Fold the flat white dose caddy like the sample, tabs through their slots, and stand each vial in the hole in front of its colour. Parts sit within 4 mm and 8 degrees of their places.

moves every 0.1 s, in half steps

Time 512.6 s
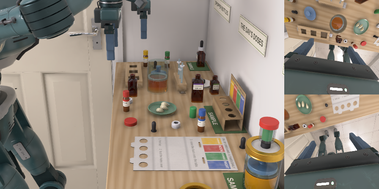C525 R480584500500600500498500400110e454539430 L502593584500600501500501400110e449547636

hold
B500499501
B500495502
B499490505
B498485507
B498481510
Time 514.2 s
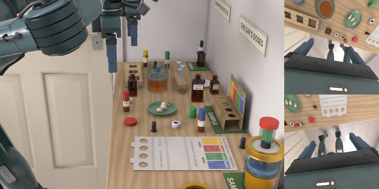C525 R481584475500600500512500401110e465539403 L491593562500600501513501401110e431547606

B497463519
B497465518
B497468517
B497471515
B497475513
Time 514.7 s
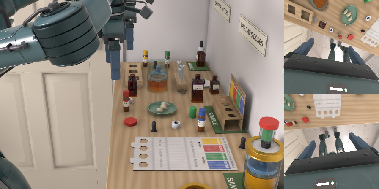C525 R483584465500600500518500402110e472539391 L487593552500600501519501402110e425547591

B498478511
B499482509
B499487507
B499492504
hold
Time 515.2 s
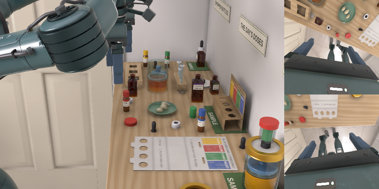C525 R484584459500600500521500402110e475539385 L486593546499600501523501403110e422547584

hold
hold
hold
hold
R522514505500526500460 L493512466507524494460
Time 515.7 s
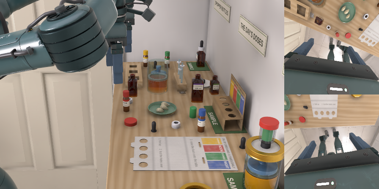C525 R484584459500600500521500402110e475539385 L486593546499600501522501403110e422547584

R545526513500552500460 L485524433514548488460
R555534513500564500460 L481530413517560486460
R555534513500564500460 L482530414517560486460
R555534515500564500460 L482530414517560486460
R555532515501564498460 L482530414517560486461e536494467
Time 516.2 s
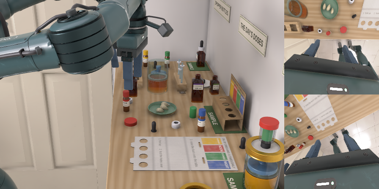C525 R497592462499600500469499405070e477542390 L481600526515598512475515404070e428548579

R555532513501562498460 L482528414516560487500
R555532513501562498460 L482528414516558487500
R555534515500562500460 L482528414517558486500
R555532515500564500460 L483530412517560486500
R553534514500564500465e507512534 L484528410516560487500
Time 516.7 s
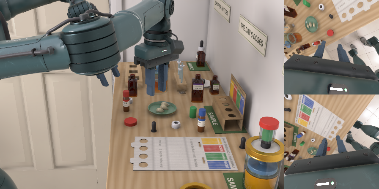C525 R511601466499600499422499437025e480546398 L477607504534593514433535435040e439548568

R553538514501562498500e507512535 L484528410516560487500
R553546514500562500500e507518540 L481530411515558485500
R551556513501562503500 L480534411516558483500
R545572513500556504500 L480546415517556481500
R533586510499544506500 L480562424515550480500e532520425
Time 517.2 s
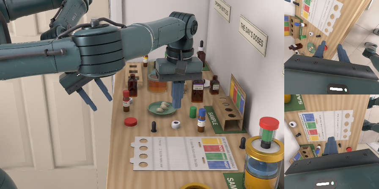C525 R524614469497600500401497488000e481553408 L473616480552585505416552483040e450550550

R517596507499528508500 L482576445511536479500
R502598505500514511500 L485586470506520476500
R495600502502504512500 L488592488502508475500
R491592501502500512500 L490588498499502476500
R493560501 L494556499
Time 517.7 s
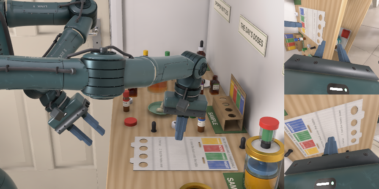C525 R525637470488599500401488501000e481568417 L469636472568574500426568501040e455565535

R497520501499500502500 L498520499500500496500
hold
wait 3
R500500500
hold
L501500503
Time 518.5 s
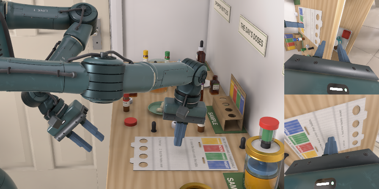C525 R525642470486599500401486501000e481569418 L468641472570571499429570501040e455567534

hold
hold
hold
R496518498
R494534499
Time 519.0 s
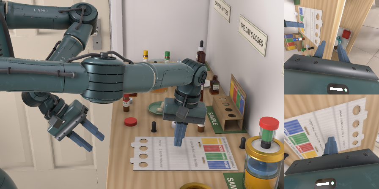C525 R525643470487599500401487501000e481570418 L469641473570571499429570501040e455567534

R496534498
R498522499
R494514499
R484508502501500503500
R467506501501500509500
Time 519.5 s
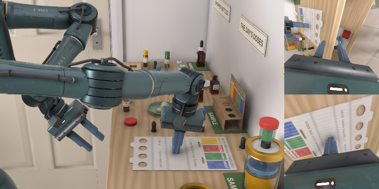C525 R523649469486599500401486501000e481572417 L469641473571571499429571501040e455567534

R452506499500498515500
R444506500499498517500
R444506500500500515500
R442506499500500515500
R442506499499500517500
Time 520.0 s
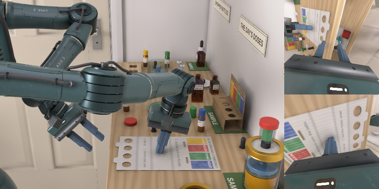C525 R510648470475597501403475501000e481573412 L469641473571571499429571501040e455567534

R442506499499500517500
R443506502500500515500
R450506500500500515500
R460506498499500513500
R475506498
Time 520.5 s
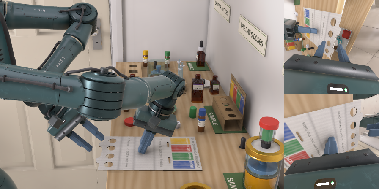C525 R498648470464593501407464501000e481574409 L469641473571571499429571501040e455567534

hold
hold
hold
L506514501
L514528502
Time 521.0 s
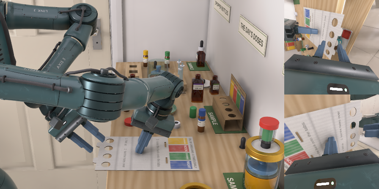C525 R497648470463593500407463501000e481574408 L469643473571571499429571501040e455568534

L523532501
L529524499e500504496
L529516499
L526508500
L520494500500500504500
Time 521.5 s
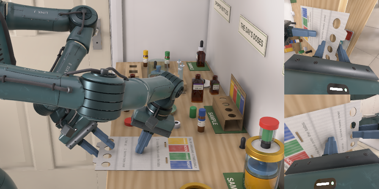C525 R497648470463593500407463501000e481574408 L476648473570571500429570501040e455569534

L513480499500500511500
L515470500499500513500
L520466500500500515500
L526466500499500517500
L530468500499500517460
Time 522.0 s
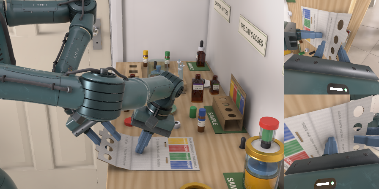C525 R497648470463593500407463501000e481574408 L480640473560580499420560501040e454562538

L532474501500500515500
L529478499501500513500
L518486499501500509500
hold
hold
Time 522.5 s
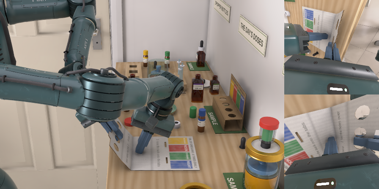C525 R497648470463593500407463501000e481574408 L485636472553585499415553501002e454557540

L502500501
R500500500 L502500501499500502500
R515474500501500498500 L499504502500500511500e499492502
R535444500500500496540 L496506500501500522500
R557432498500500489540 L491510501501500533500
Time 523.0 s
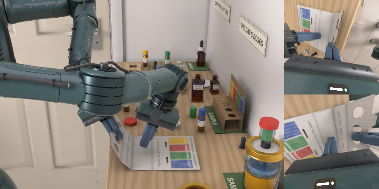C525 R502641470465594500406465501004e481571408 L484637472544590500410544501002e454556540

R569438501500500480540 L491514501501500538500
R576446500499500476540 L493516501501500539500
R578448501499500476540 L496518500501500539500
R581450500499500476540 L496520498501500539500
R576450500501500478535 L498522499501500539500
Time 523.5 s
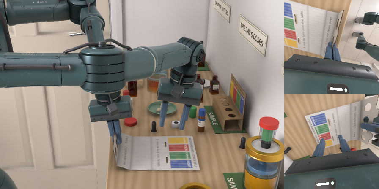C525 R522627470485599500401485501049e482562413 L483640473510599500401510501002e454559540

R548468501500500485500 L501520498501500539500
L503516499501500533500
L498510499499500506500e502502490
L496506500501500478500
R500500500 L493502501501500463500
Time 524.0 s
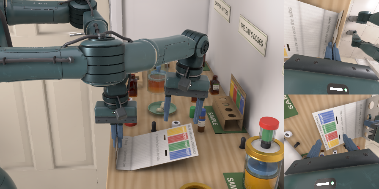C525 R526624470490599500401490501070e482559415 L483643472504600500400504501002e455562537

L493504501499500461500
L495502502499500461500
L493504501501500461500
L493504501501500461500
L496504500501500461500
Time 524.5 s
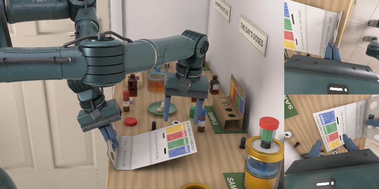C525 R526624470490599500401490501070e482559415 L481643473540592500408540501002e454558539

L496504500501500461500
L496504500499500461500
L496504500499500461500e504518480
L497504501501500463500
L498502499501500477500
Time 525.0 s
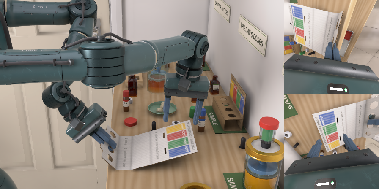C525 R526624470490599500401490501070e482560415 L480644473569573499427569501002e455563535

hold
hold
hold
R506526502501500503500
R512552503500500504500
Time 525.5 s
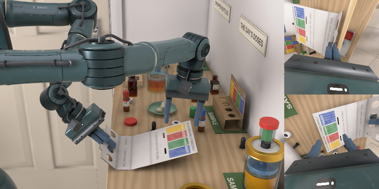C525 R527625470489599500401489502070e482561415 L480644473570572499428570501002e455564534

R515566504499500506500
R513560506499500506500
R497546503
R482522501
R475484498 L500500500500500500500
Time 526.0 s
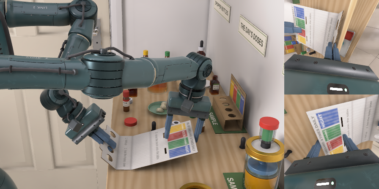C525 R526638470485599500401485501070e480569422 L480644473569572499428569501002e455564534

R472450499500500500500
R467434501501500503500
R462434501500500504500
R457440499e501458468
R452442499498500504460
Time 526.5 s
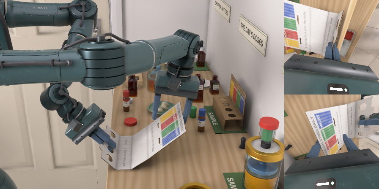C525 R517622471484599500401484502070e482559412 L480644473569572499428569501002e455564534

R448446499498500504460
R445450501500500504460
R442460499501500503460
R439472500500500504460
R445494501500500504460
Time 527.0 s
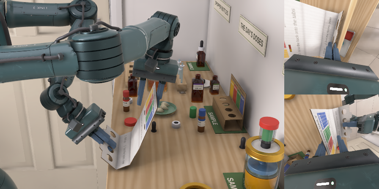C525 R502611471481598500402481502030e481552403 L480644473570572499428570501002e455564534

R456512501499500506465
R476516501
hold
R500500500
hold
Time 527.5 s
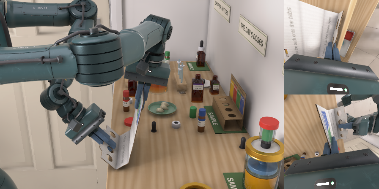C525 R498613471479598500402479502001e481553402 L480644473569572499428569501002e455564534

R500502500 L500500500500500500526
R504518500
R509532499
R510532502
R508524501 L498496499
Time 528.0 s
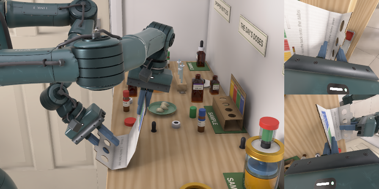C525 R500618471479598500402479502001e481555403 L480644473569572499428569501028e455564534

R513516501 L480480500
R522514499 L460460502
R529516499 L448452504
R529520499502500501500 L451454503e500474496
R528524501 L469476502
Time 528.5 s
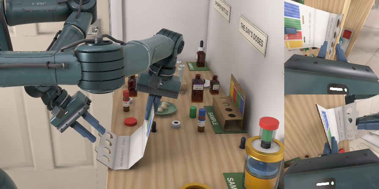C525 R505623471478597500403478502001e482558405 L470634473570572499428570501028e455559535

R528526501502500501500 L487498501
R523530501 L496512500
R520530500500500500500 L500514500
R513530501 L503516499501500498500
R509528499502500501500 L504518500500500496500
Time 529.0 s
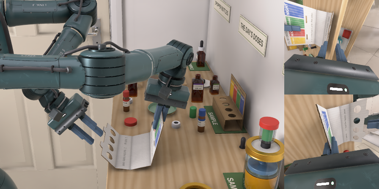C525 R510630471476597500403476502001e482562410 L469637473570571499429570501028e455560534

R506522501 L509520499501500494500
R504516502 L513518499499500491500
L509512499
hold
hold
hold
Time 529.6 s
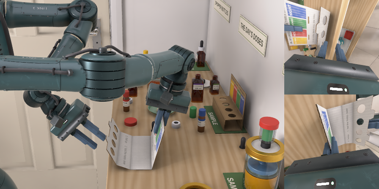C525 R511633471476597500403476501001e482564411 L471640473573568499432573501028e455564532

R500502500 L519502502
L536502502
L540496502
L532490501e501478507
L530488500
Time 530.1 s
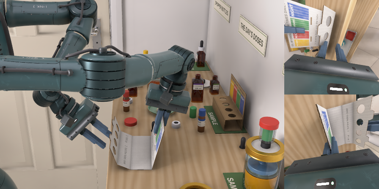C525 R511633471476597500403476502001e482564410 L478639473573568499432573501028e455561534

L530490500
L531494498
L533498499
L533500499
L533504499
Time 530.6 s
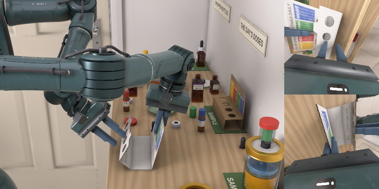C525 R511633471476597500403476502001e482564410 L486638473573568499432573501028e455559535

L533506499
L530508500
L530506500
L528506501
L518506499
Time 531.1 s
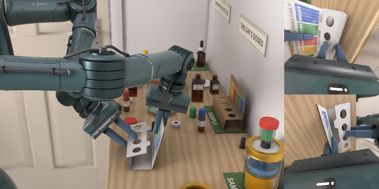C525 R511633471476597500403476502001e482564410 L494639473573568499432573501028e455560536

L506506501
hold
hold
R496490500501500494500
R491482501501500487500
